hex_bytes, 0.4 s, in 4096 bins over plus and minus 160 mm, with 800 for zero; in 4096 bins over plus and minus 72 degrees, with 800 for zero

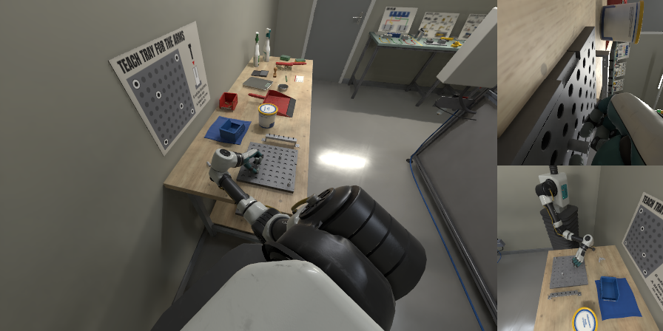R 58 615 499, 74 65 -17, 25 -3 97, 12, tips 18 28 107, 18 66 108, 7 43 74, -10 41 65, -21 39 59. Base. Head -43 50. Camera 1542, 0 77 64, 100 0 0

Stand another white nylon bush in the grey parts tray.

7867FF76380981E80DE27800800800800800800800800800800800800800800800800800800800800
